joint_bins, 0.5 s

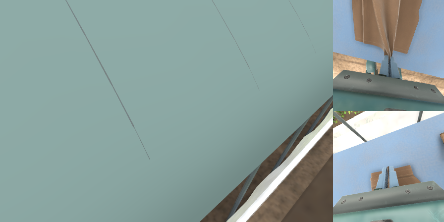R joints 98 28 -101 64 68 -63 71, 713 -226 97, 61 -14 -78, -41 -90 -15, 7. L joints 120 -3 -90 97 120 -85 76, 288 -109 168, 0 0 -100, -39 -92 0, 4. Torso joints 262. Base. Camera 811 -1339 1065, -30 69 -66, 91 42 2

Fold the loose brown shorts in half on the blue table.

117 148 130 145 123 150 143 17 116 100 111 122 114 151 134 0 128 128 128 128
